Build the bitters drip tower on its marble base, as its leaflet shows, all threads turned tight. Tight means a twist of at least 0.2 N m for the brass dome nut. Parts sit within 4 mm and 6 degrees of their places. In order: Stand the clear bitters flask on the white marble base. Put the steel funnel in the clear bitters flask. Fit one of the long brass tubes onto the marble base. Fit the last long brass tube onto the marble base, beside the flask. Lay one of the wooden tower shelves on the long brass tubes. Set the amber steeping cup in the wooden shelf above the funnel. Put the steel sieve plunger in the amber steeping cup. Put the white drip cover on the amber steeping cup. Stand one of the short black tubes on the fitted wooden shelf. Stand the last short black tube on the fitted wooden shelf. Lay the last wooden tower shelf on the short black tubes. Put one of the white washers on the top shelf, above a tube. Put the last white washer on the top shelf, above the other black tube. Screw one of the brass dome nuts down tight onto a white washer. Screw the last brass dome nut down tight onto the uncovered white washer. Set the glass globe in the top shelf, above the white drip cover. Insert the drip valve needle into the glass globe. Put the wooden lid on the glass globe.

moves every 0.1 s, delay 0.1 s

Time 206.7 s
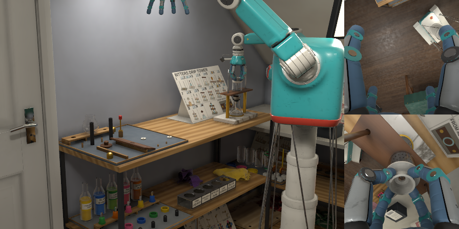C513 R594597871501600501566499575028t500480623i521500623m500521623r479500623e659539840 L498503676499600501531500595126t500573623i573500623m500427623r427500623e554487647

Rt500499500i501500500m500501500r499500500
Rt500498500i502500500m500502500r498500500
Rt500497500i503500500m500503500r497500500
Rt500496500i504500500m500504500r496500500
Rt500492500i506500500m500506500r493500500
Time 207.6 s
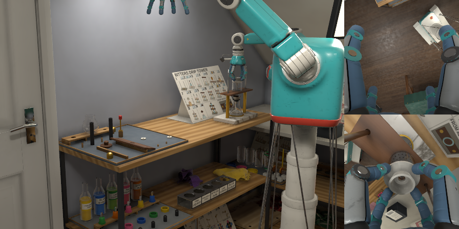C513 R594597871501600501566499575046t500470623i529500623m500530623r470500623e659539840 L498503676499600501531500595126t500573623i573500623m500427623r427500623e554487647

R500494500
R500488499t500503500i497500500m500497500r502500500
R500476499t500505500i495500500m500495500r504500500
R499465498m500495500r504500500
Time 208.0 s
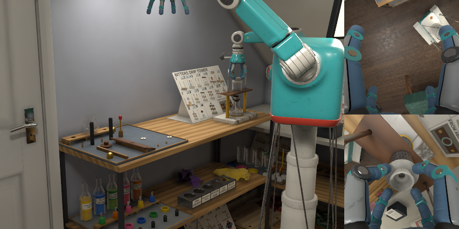C513 R593594871501600501566499575044t500471623i529500623m500529623r471500623e659539840 L498503676499600501531500595126t500573623i573500623m500427623r427500623e554487647

R494460496t500502499i498500499m500498499r502500499
R489462493499500500500t500506498i493500498m500492498r507500498
R481468489t500501500i499500500m500498500r501500500
R475474485t500504499i494500498m500494498r505500499
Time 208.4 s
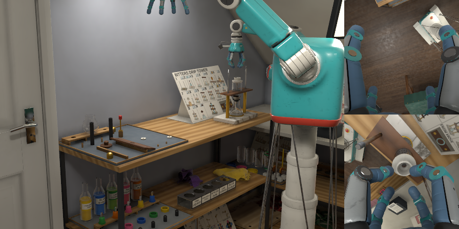C513 R590578869501600500566499575033t500477622i524500622m500523622r476500622e656536840 L498502676499600501531500595126t500573623i573500623m500427623r427500623e554487647

R472481483t500498501i502500501m500503501r499500501
R470489483r499500501
R469498482e472503498
R468506481500499500500e473503497
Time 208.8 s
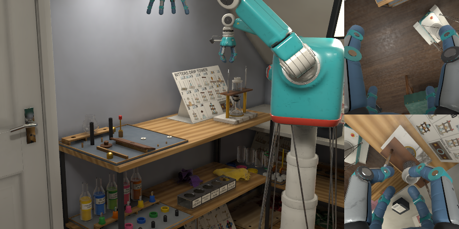C513 R577571862501600500566499575034t500476623i524500623m500524623r476500623e643539841 L498503676499600501531500595126t500573623i573500623m500427623r427500623e554487647

R468515481e473508496
R468523482 Le500501501
R468530482
R469534482
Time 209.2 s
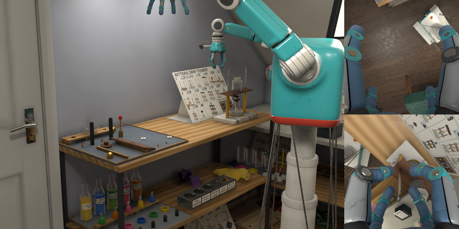C513 R562579854501600500565499576036t500476623i525500623m500525623r475500623e632542839 L498503676499600501531500595126t500573623i573500623m500427623r427500623e554487648

R472539482
R473540484
R475539486
R478534487
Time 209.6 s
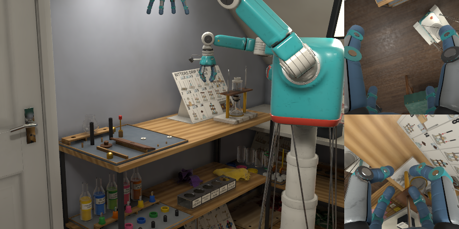C513 R549597847501600500565499576036t500476623i525500623m500525623r475500623e621550836 L498503676499600501531500595126t500573623i573500623m500427623r427500623e554486647

R484525490
R491515493
R496507497
hold
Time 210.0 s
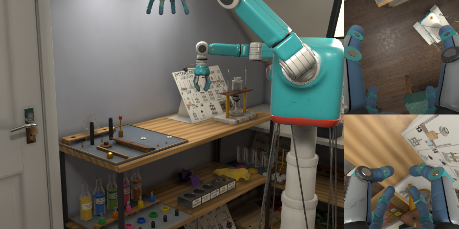C513 R543607843501600500565499576036t500475623i525500623m500525623r475500623e614556833 L498503676499600501531500595126t500573623i573500623m500427623r427500623e554487647

hold
R501498499
hold
B502500505
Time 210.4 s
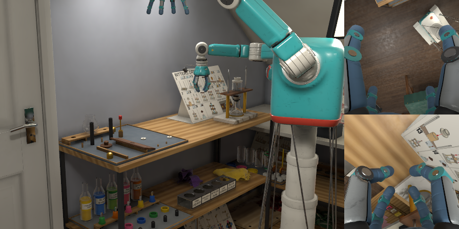C513 R542607843501600500565499576036t500476623i525500623m500525623r475500623e613556832 L498503676499600501531500595126t500573623i573500623m500427623r427500623e554487647

B506500515
B510500528
R499499499 L500499498 B514501541
B518503551
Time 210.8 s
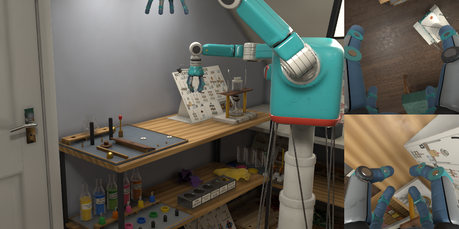C513 R532607839501600500561500579036t500476623i525500623m500525623r475500623e606556833 L497502670499600501526500597126t500573623i573500623m500427623r427500623e554487645

R499499498 B522504558
B525506562
R499499499500499500500 L499499499 B527508562
B528510556
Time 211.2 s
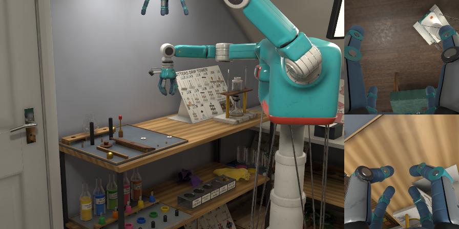C513 R493607817501600500542500591036t500475623i525500623m500525623r475500623e570557827 L496502644499600500504500600126t500573623i573500623m500427623r427500623e557486633

B529513552
B529515551
B527517547
B524519541
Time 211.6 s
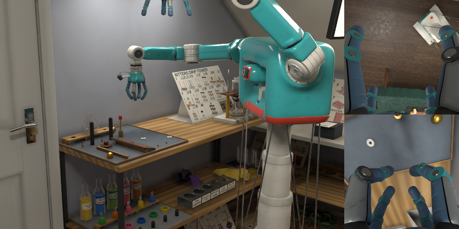C513 R457607787501600500520500598036t500475623i525500623m500525623r475500623e529556813 L498502619499600500482500598126t500573623i573500623m500427623r427500623e560486621

R502498501 B521521532
B517523521
B513525511
R502498501 L502498502 B508526499
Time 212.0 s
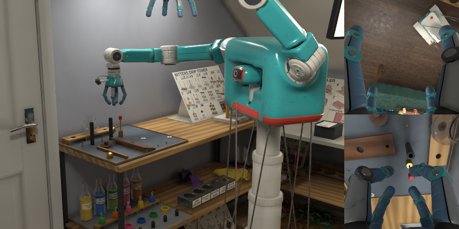C513 R436607762501600501505499600036t500475623i525500623m500525623r475500623e501556798 L502503602499600500467500594126t500573623i573500623m500427623r427500623e564486614

R503498502500501500500 B503527487
hold
hold
hold
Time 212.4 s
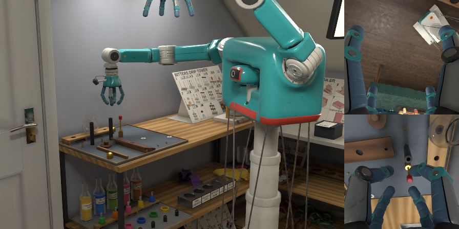C513 R435607764501600501508499600036t500475623i525500623m500525623r475500623e498556797 L499502603499600500468500595126t500573623i573500623m500427623r427500623e561486613

hold
hold
hold
R501498501
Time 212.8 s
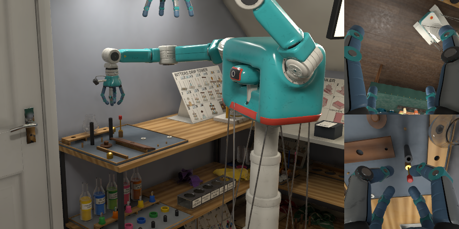C513 R435607764501600501507499600036t500475623i525500623m500525623r475500623e498556797 L499503603499600500468500595126t500573623i573500623m500427623r427500623e561486613

hold
hold
R498504503 B500500500
R495511505
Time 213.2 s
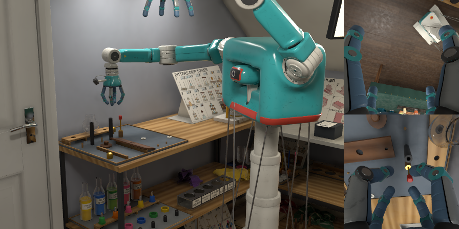C513 R435607764501600501507499600036t500475623i525500623m500525623r475500623e498556797 L499503603499600500468500595126t500573623i573500623m500427623r427500623e561486613

R493518506
R493520505 L503498500
R496518502500500501500 L505497500
R499514501
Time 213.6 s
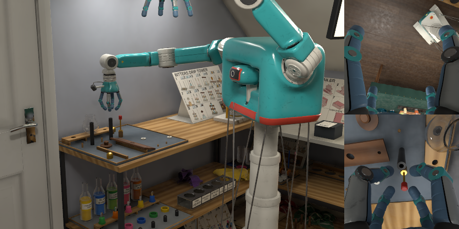C513 R432616766501600501508499600036t500475623i525500623m500525623r475500623e498559795 L499502603499600500469500595126t500573623i573500623m500427623r427500623e561486613

R500507501
hold
hold
R502498501 L502498501
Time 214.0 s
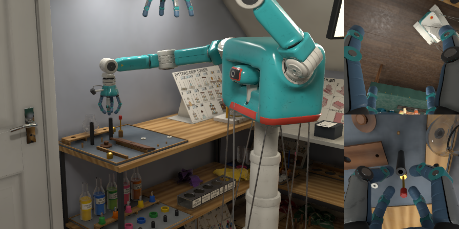C513 R431619766501600501507499600036t500475623i525500623m500525623r475500623e498561794 L499502602499600500468500595126t500573623i573500623m500427623r427500623e562486613

R502499502 L500499502
hold
hold
R501503500
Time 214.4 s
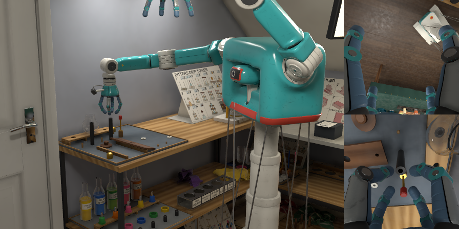C513 R432619766501600501507499600036t500475623i525500623m500525623r475500623e498561794 L499503603499600500468500595126t500573623i573500623m500427623r427500623e561486613

R501509500 L502498500
R501516500
R500519499t500504500i496500500m500496500r504500500
R500515499t500505500m500495500r505500500
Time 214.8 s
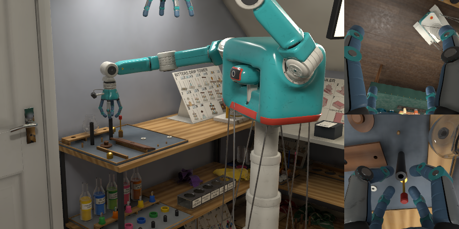C513 R432624766501600501507499600036t500476623i525500623m500525623r475500623e498563793 L499503603499600500468500595126t500573623i573500623m500427623r427500623e561486613

R501510500t500505500i495500500m500495500
R501504500t500505500i495500500m500495500r505500500
Rt500505500i495500500m500495500r505500500
Rt500505500i495500500m500495500r505500500
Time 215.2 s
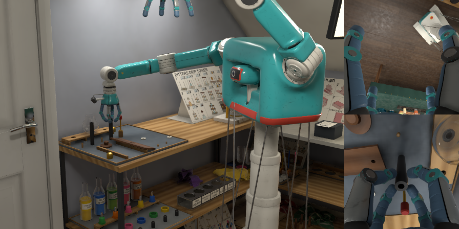C513 R431629766501600501507499600024t500482623i519500623m500519623r481500623e498566792 L499503603499600500468500595126t500573623i573500623m500427623r427500623e561486613

Rt500505500i495500500m500495500r505500500
Rt500505500i495500500m500495500r505500500
Rt500505500i495500500m500495500r505500500
Rt500500499i499500500m500499500r505500500
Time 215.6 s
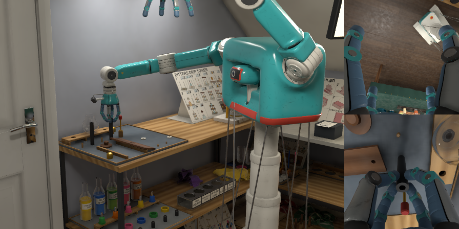C513 R431629766501600501507499600015t500487624i515500624m500515624r486500624e498566792 L499503603499600500468500595126t500573623i573500623m500427623r427500623e561486613

Rt500504498i494500497m500493497r505500497
R501499501t500509495i488500493m500486492r512500493
Rt500513493i481500489m500481489r517500489
Rm500481489r517500489
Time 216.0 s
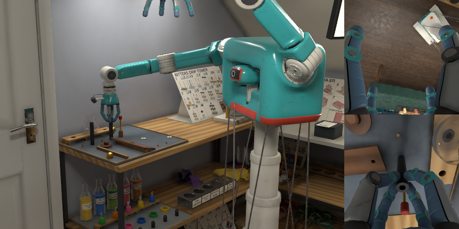C513 R431629766501600501507499600012t500488623i513500623m500514623r488500623e498566792 L499503603499600500468500595126t500573623i573500623m500427623r427500623e561486613

Rr517500490
R501495500
R501488500
R502477500
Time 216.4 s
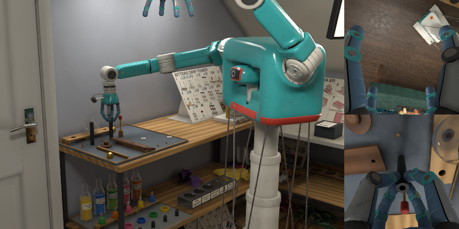C513 R431628766501600501507499600011t500489623i513500623m500513623r488500622e498566792 L499503603499600500468500595126t500573623i573500623m500427623r427500623e561486613

R504464501
R508456502
R515454502
R523455504
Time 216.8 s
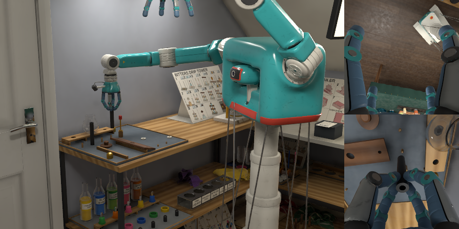C513 R434613766500600501507499600011t500489623i513500623m500513623r488500622e498559796 L499503603499600500468500595126t500573623i573500623m500427623r427500623e561486613

R529455505500499500500
R533456506
R536456506
R535458505
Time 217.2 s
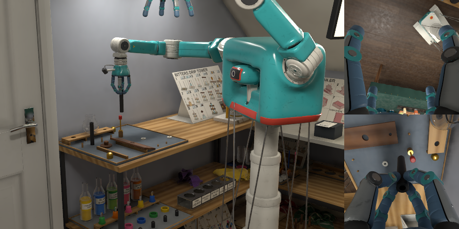C513 R446594768500600501507499600011t500489623i513500623m500513623r488500622e504550808 L499503603499600500468500595126t500573623i573500623m500427623r427500623e561486613

R533461505
R527467504
R518477503500499500500
R510488502
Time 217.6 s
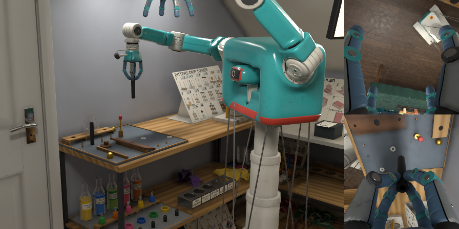C513 R459579770500600501506499600011t500489623i513500623m500513623r488500622e511542816 L499503603499600500468500595126t500573623i573500623m500427623r427500623e561486613

R504495501
hold
hold
B499500497
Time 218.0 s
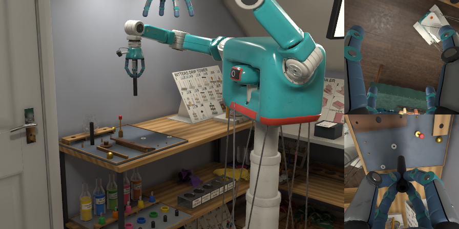C513 R460577770500600501506499600011t500489623i513500623m500513623r488500622e512541817 L499503603499600500468500595126t500573623i573500623m500427623r427500623e561486613

B496500489
B492500476
B488500465
R504498502 L503497503 B484499455
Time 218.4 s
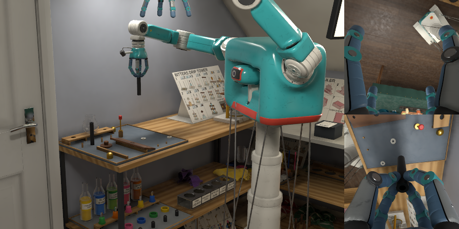C513 R466577776500600501510499599011t500489623i513500623m500513623r488500622e518541820 L497503607499600500473500596126t500573623i573500623m500427623r427500623e560486614

B481497445
R501499501 B478496435
L500499500 B476496423
L501498501 B474495412
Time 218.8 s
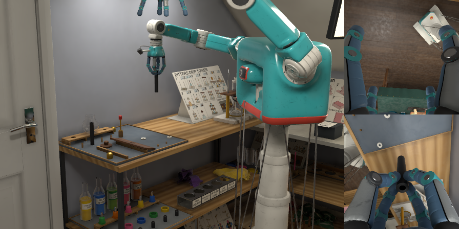C513 R488577795500600501524499597011t500489623i513500623m500513623r488500622e543541830 L494503623499600500486500599126t500573623i573500623m500427623r427500623e557487621

R501498501 B474493404
R501498501500501500500 L500499501e501499504 B474492399
B474490397
R500499500 L500499500500501500500 B475489400
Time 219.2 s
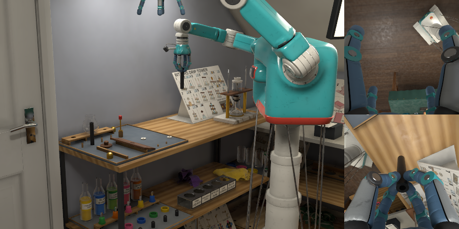C513 R520577816500600501544499590011t500489623i513500623m500513623r488500622e581540839 L492502647499600500506500600126t500573623i573500623m500427623r427500623e554487632

B478486407
B480484414
B483483422
B486482433
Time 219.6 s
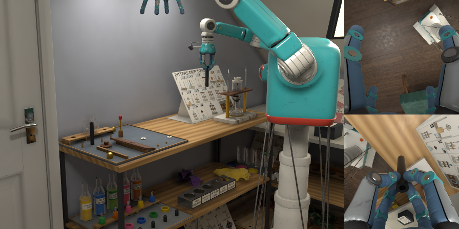C513 R551577830500600501559499580011t500489623i513500623m500513623r488500622e617540841 L493502668499600501525500597126t500573623i573500623m500427623r427500623e551487644

R500499499m501482489r516499491 B489480449
R498499498 L500499498 B493478465
L500499498500499500500
hold
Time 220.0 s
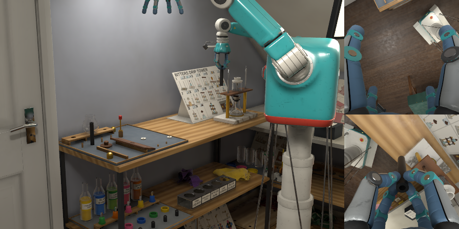C513 R569577836500600501568499573011t500488623i513500623m500513623r488500622e637541840 L493502682499600501536500593126t500573623i573500623m500427623r427500623e548487651

R499499499500499500500i483499490m501482490r516499491
R501497498500499500500 L502498497
hold
R501499500
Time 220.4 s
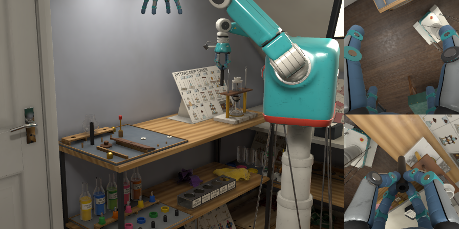C513 R569577836501600501568499574011t500488623i513500623m500513623r488500622e638541840 L493502682499600501535500594126t500573623i573500623m500427623r427500623e547486652

hold
hold
Le498500496
Le500500500 B500500500
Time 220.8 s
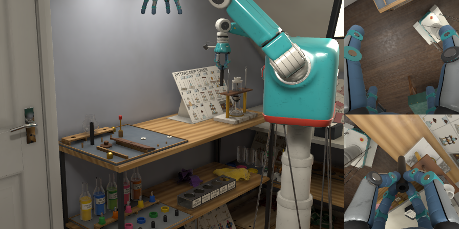C513 R568577836501600501568499574011t500488623i513500623m500513623r488500622e638541840 L492502682499600501535500594126t500573623i573500623m500427623r427500623e547486652

hold
Ri483499490m501482490r516499491
R505495502i483499490m501482490r516499491 L502498501
R509489504i483499490m501482490r516499491 L504497500
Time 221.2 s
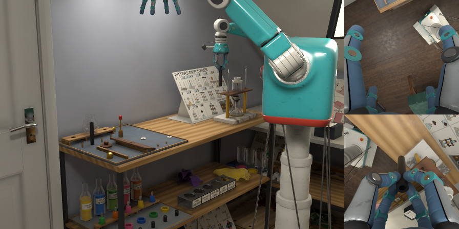C513 R567577836501600500567499574011t500488623i513500623m500513623r488500622e637541840 L491503682499600501535500594126t500573623i573500623m500427623r427500623e547486652

R510481509i483499490m501482490r516499491
R509473515i483499490m501482490r516499491e507485499
R511466519i483499490m501482490r516499491e509477497
R516460521500499500500i483499490m501482490r516499491e509475496 L502498499e502499501
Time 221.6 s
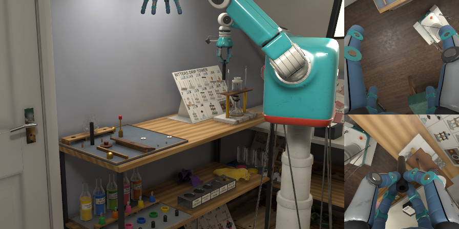C513 R572568841501600500568499574011t500488623i513500623m500513623r488500623e640537839 L492503683499600501535500594126t500573623i573500623m500427623r427500623e547487652

R517459521i483499490m501482490r516499491e506478496 L504498498e502497499
R515462520500499500500i483499490m501482490r516499491e503480496 L503497497e501497496
R511473517i483499490m501482490r516499491e503484496 Le499500497
R509485515i483499490m501482490r516499491e504490498
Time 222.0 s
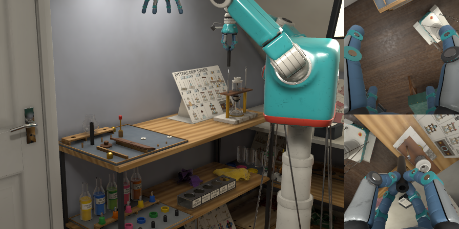C513 R579552850500600500567500575011t500488623i513500623m500513623r488500623e644527838 L493502682499600501536500593126t500573623i573500623m500427623r427500623e547486652

R508498511i483499490m501482490r516499491
R506509507i483499490m501482490r516499491
R504513503i483499490m501482490r516499491
R501511500i483499490m501482490r516499491
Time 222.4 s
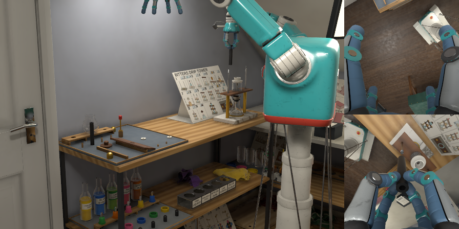C513 R581553854501600500567499574011t500488623i513500623m500513623r488500623e646525837 L493502682499600501536500593126t500573623i573500623m500427623r427500623e547486651

R500506499i483499490m502482490r516499491
Ri483499490m502482490r516499491
Ri483499490m502482490r516499491
Ri483499490m502482490r516499491
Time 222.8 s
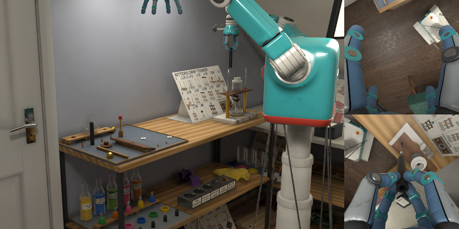C513 R581556854501600500567499575011t500488623i513500623m500513623r488500623e647526837 L493502682499600501535500593126t500573623i573500623m500427623r427500623e547486651

Ri483499490m502482490r516499491
R500499500i483499490m502482490r516499491
R499500500i483498490m502482490r516498491
R498501500t500512493i483498490m502482490r516498491
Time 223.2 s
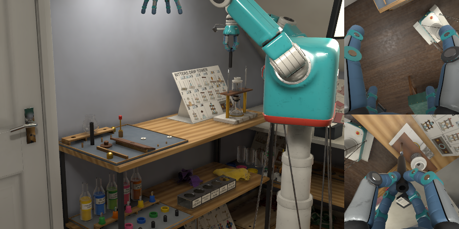C513 R581556854501600500567499574011t500488623i513500623m500513623r488500623e647526837 L493502682499600501535500593126t500573623i573500623m500427623r427500623e547486651

R497501500i483498490m502482490r516498491
R497501500i483498490m502482490r516498491
R498501500i483498490m502482490r516498491
R499502500i483498490m502482490r516498491
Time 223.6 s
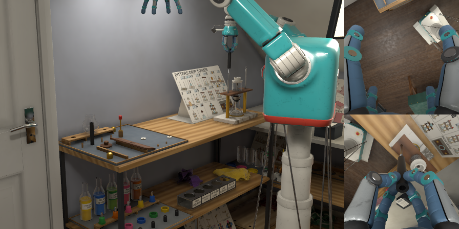C513 R579557855501600500567499575011t500489623i513500623m500513623r488500623e646526837 L493502682499600501535500593126t500573623i573500623m500427623r427500623e547486651

R500503499i483498490m502482490r516498491
R501504499i483498490m502482490r516498491
R502504500i483498490m502482490r516498491
R501504500i483498490m502482490r516498491
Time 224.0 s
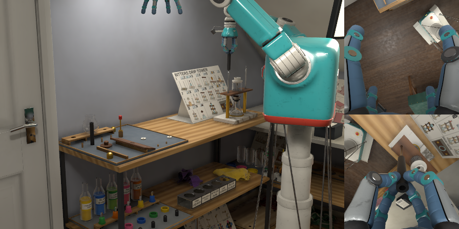C513 R579559855501600500567499575011t500489623i513500623m500513623r488500623e646527838 L493502682499600501535500593126t500573623i573500623m500427623r427500623e547486651

R501504499i483498490m502482490r516498491
R501504499i483498490m502482490r516498491
R501504500i483498490m502482490r516498491
R501504500i483498490m502482490r516498491
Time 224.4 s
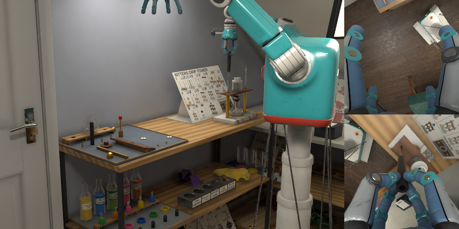C513 R579561854501600500567499575011t500489623i513500623m500513623r488500623e646527838 L493502682499600501535500593126t500573623i573500623m500427623r427500623e547486651

R501504500i483498490m502482490r516498491
Ri483498490m502482490r516498491
R501500499i483498490m502482490r516498491
Ri483498490m502482490r516498491
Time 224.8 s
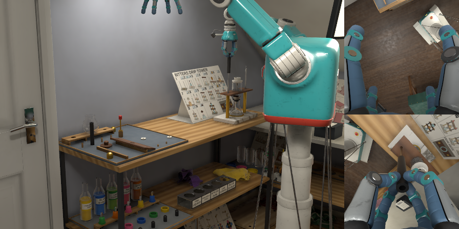C513 R579563855501600500567499574011t500489623i513500623m500513623r488500623e647528838 L493502682499600501535500593126t500573623i573500623m500427623r427500623e547486651

Ri483498490m502482490r516498491
hold
R501501500
R501504500
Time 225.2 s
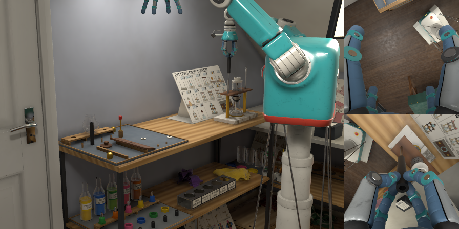C513 R579563854501600500567499574011t500489623i513500623m500513623r488500623e647528838 L493502682499600501535500593126t500573623i573500623m500427623r427500623e547486651

R501511499
R500519499
R500526499501500500500
R501529499
